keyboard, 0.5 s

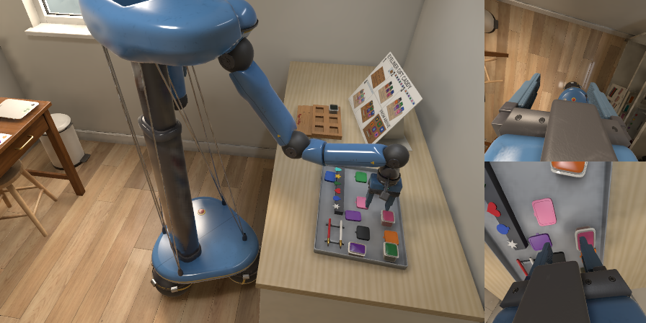R 455 927 801, 0 100 1, 98 0 -22, 55. L -365 878 1682, -5 96 28, 99 8 -9, 94. Base. Camera 1840, -1 67 74, 100 1 0

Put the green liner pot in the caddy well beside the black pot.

R> d4 f2 s125
